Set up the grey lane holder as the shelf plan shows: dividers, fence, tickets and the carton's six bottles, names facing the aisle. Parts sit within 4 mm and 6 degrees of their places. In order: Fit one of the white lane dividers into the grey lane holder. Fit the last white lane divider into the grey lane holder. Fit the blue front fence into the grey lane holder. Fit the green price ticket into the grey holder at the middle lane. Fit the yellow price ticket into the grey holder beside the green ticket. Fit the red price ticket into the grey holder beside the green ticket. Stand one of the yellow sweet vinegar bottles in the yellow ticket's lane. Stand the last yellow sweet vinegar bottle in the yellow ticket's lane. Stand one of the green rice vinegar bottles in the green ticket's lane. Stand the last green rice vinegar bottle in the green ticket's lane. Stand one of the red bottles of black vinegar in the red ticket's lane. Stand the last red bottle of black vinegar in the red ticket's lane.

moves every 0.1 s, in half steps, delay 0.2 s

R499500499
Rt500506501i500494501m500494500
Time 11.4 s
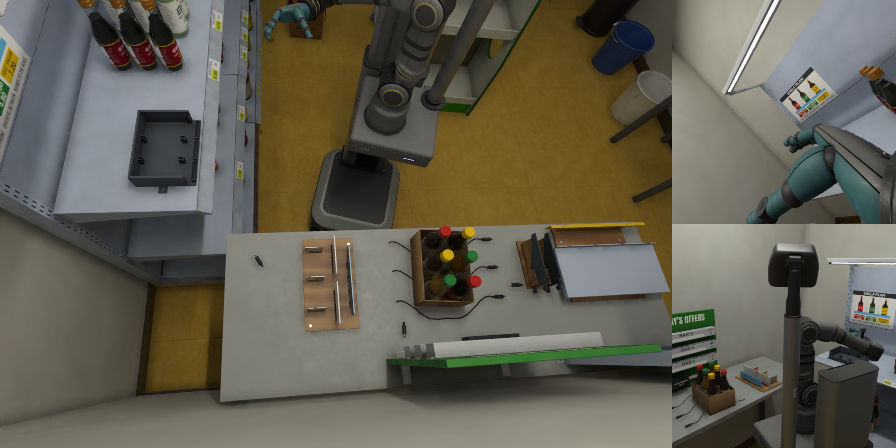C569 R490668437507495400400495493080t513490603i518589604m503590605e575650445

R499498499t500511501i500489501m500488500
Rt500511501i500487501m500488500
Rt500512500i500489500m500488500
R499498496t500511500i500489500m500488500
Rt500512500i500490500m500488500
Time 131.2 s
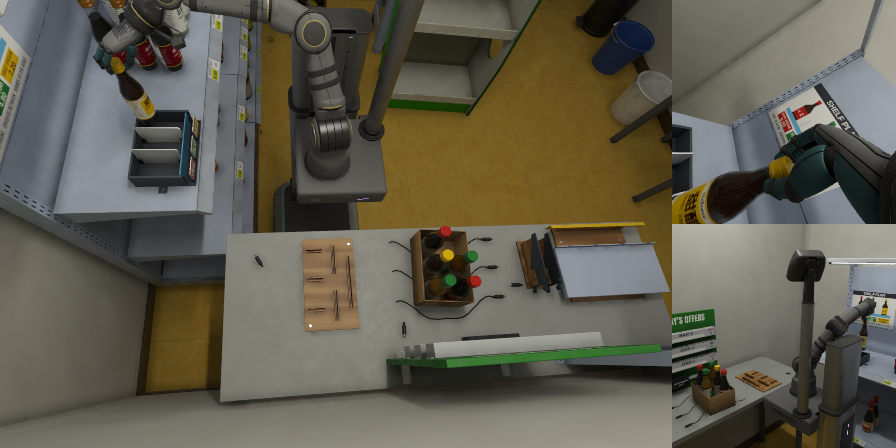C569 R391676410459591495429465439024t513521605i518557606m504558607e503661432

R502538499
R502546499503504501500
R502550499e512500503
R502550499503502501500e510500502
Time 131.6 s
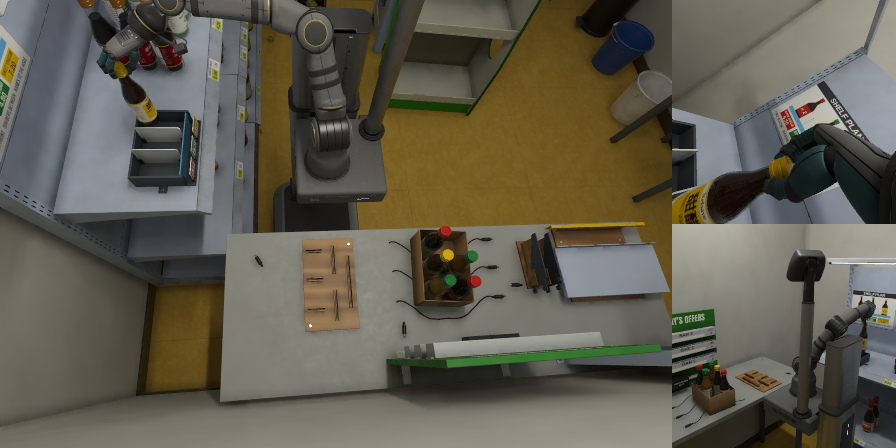C569 R391682410459591496429465439024t513521605i518557606m504558607e505661432

R504544498501502502500e510500502
R502538499e507500501
R502528499
R501522497
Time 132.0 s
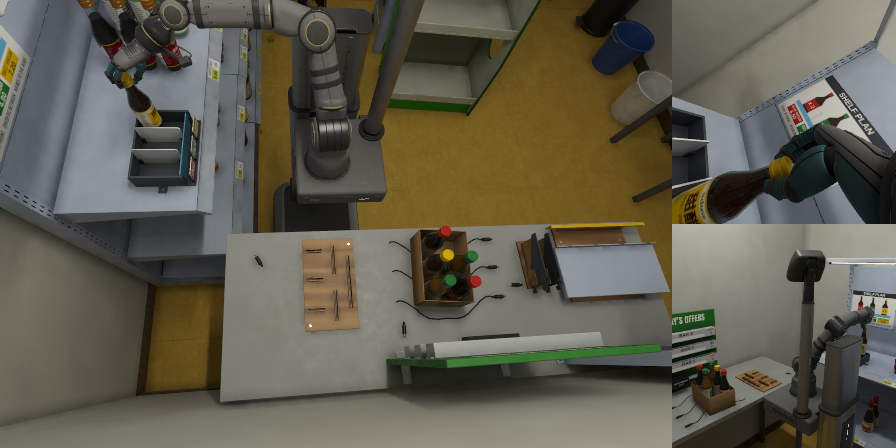C569 R391691410458591497428465440024t513521605i518557606m504558607e506661433

R501514497
R501508497
hold
R501500497
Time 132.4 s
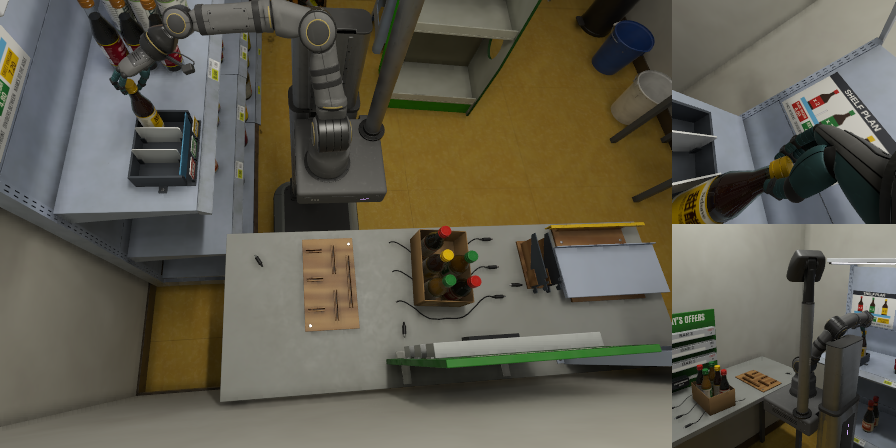C569 R391694410458591497428465440024t513521605i518557606m504558607e506661433

hold
hold
R502498499e502494495
hold
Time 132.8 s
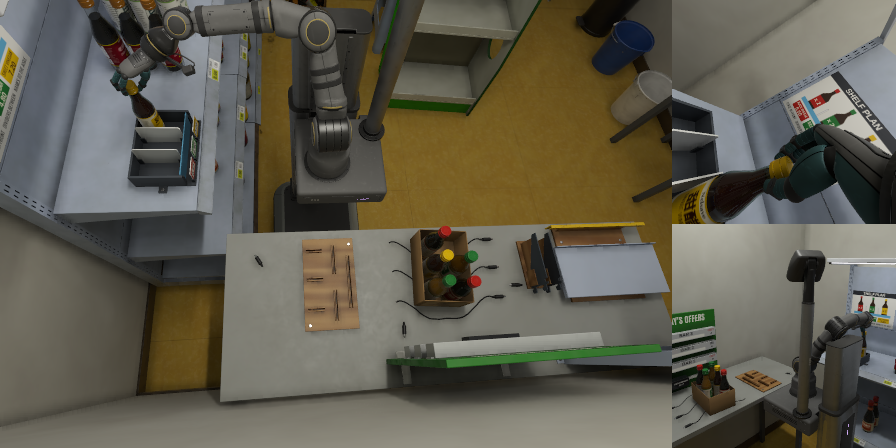C569 R391695410458591497428465440024t513521605i518557606m504558607e506661433

hold
R501500497
hold
hold
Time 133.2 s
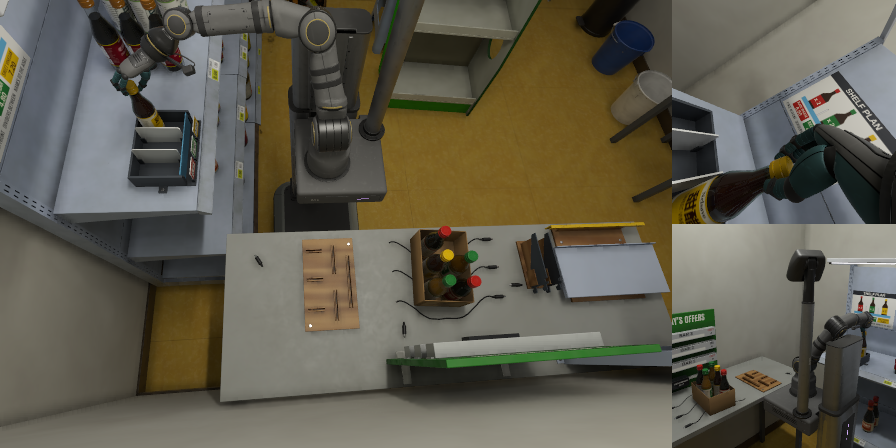C569 R391695411458591497428465440023t513521605i518557606m504558607e506660432

hold
Rt500492500i500507500m500507500
Rt500481499i500512500m500512500
Rt502480499i499512500m500511500
R501500497t501486498i500513499m500509499
Rt499497499i500504499m500502499
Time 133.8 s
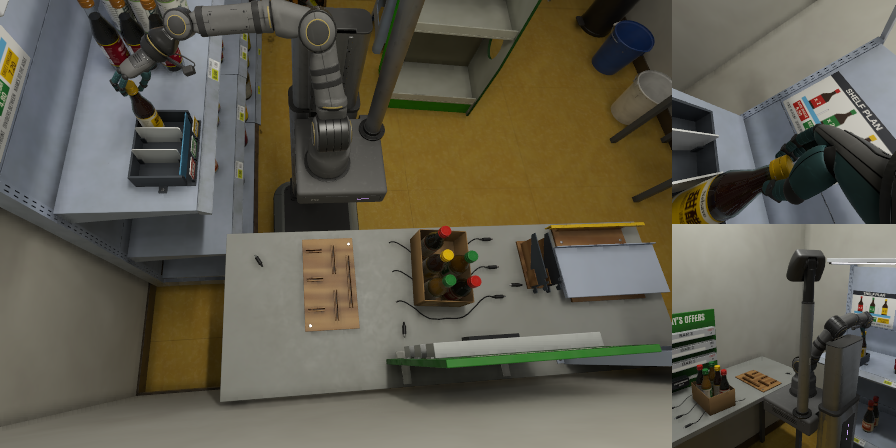C569 R391695411458591497428465440042t513511605i518565606m504566607e506660432

Rt498504500i500499500m500499499
Rt499506501
Rt500505500m500498499
Rt500504500i500499500
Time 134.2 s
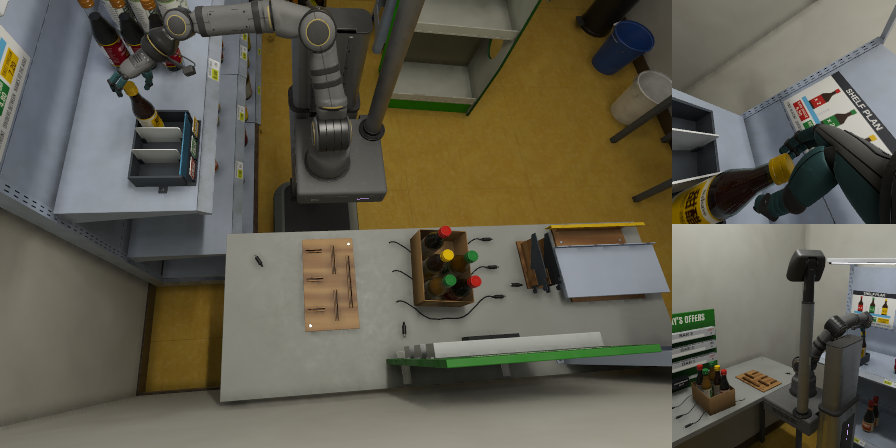C569 R391695410458591497428465440051t513506604i518570606m504570606e506660432

Rt500502500
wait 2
R501472497
R500442496
R505410487501492502500
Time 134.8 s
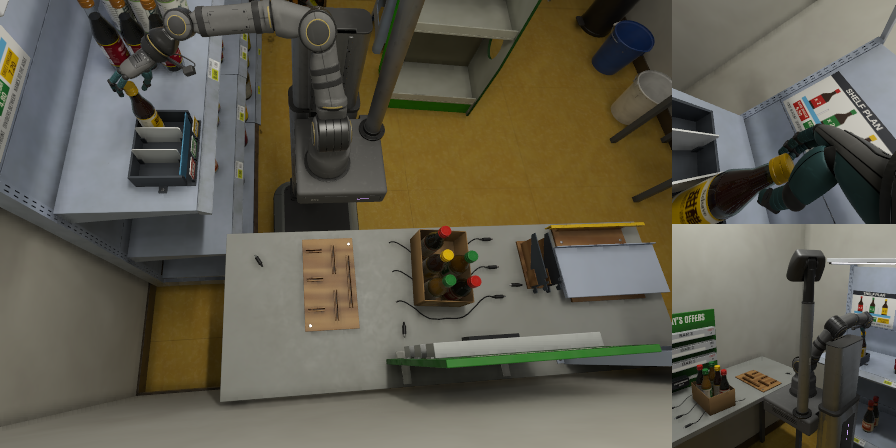C569 R391693410458591497428465440046t513510604i518569606m504568605e506660432

R511400472500484500500
R527426442500470500500
R542462408500460500500
R557494385500454500500
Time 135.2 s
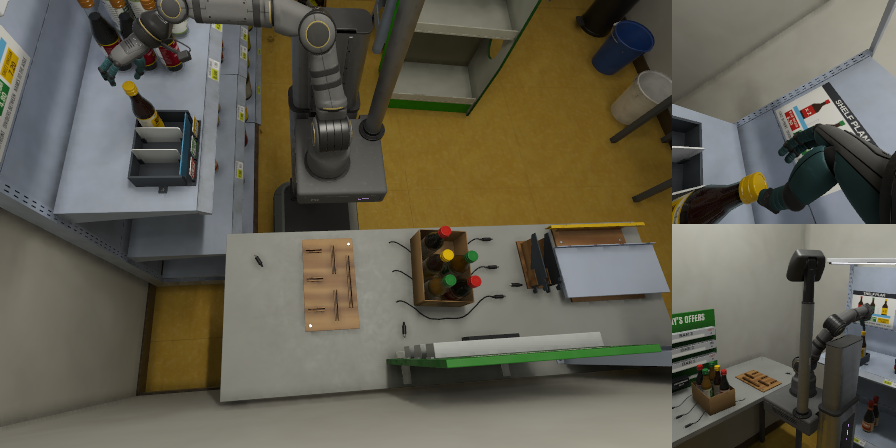C569 R393680407458591494433465435046t513510604i518569606m504568605e505659430

R567508378500452500500e512502507
R574514377500452500500e514500502
R577518380500452500500e513498498
R581518383500452500500e510496497
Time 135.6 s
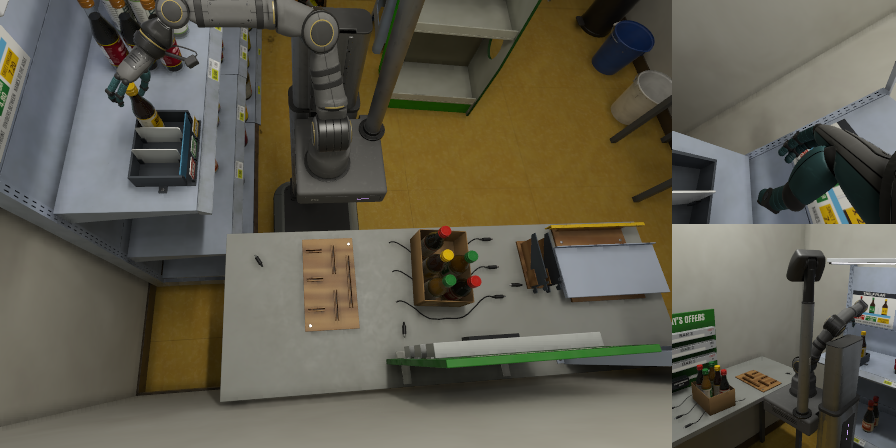C569 R405680385462591482455465418046t513510604i518569606m504568605e507659431

R584518385499452498500e508498498
R590518389499452498500e506498499
R594518392499452498500e505498497
R598518394500452500500e503498496
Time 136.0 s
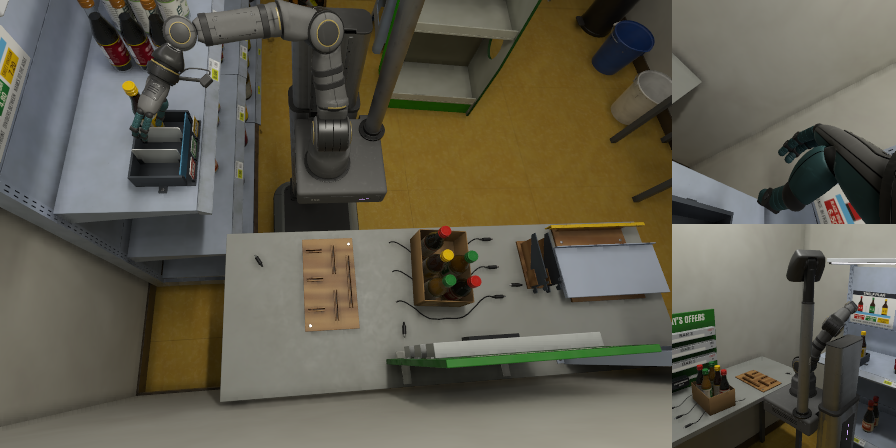C569 R417683368467591474476465410046t513510604i518569606m504568605e509659430

R599518398500454500500e502498495
R604516403500454500500e498498496
R605516406499454498500e497498495
R610516411501454497500
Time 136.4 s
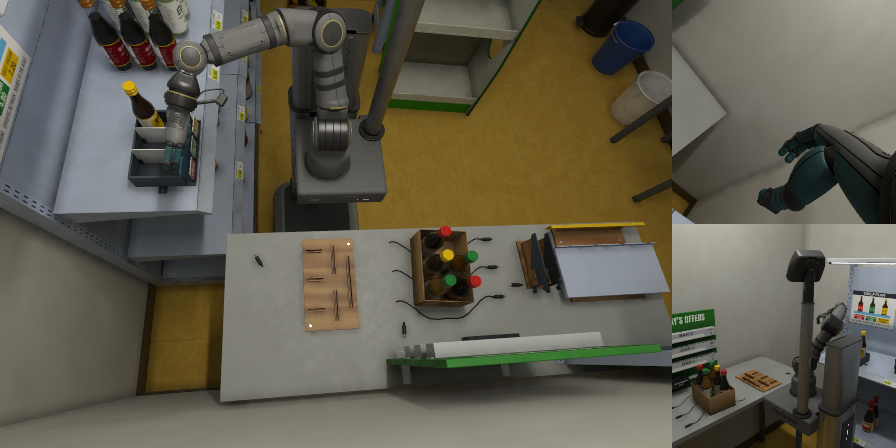C569 R434686351475591466500465406046t513510604i518569606m504568605e510658430

R612518414501454497500
R615518417499454498500
R617518421500454500500
R621516425500456500500
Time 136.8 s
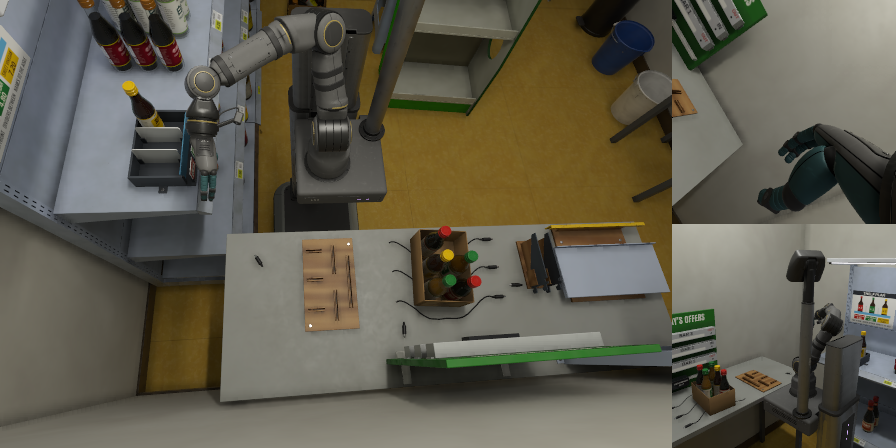C569 R452689337485591461524465409046t513510604i518569606m504568605e509658429

R623516429500456500500
R626516434499456498500
R628518438501454497500
R628516442501454497500
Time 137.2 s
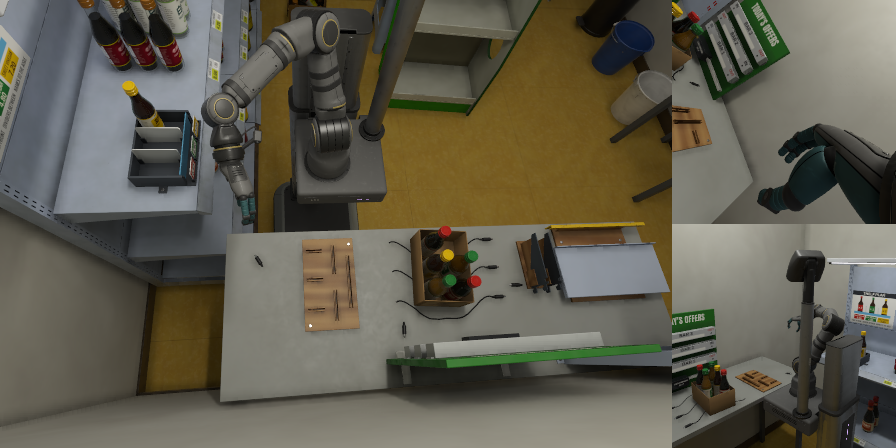C569 R475692324497591459549465420046t513510604i518569606m504568605e505658428

R629518446500454500500
R631516449500454500500
R634518455500454500500
R635518458500454500500
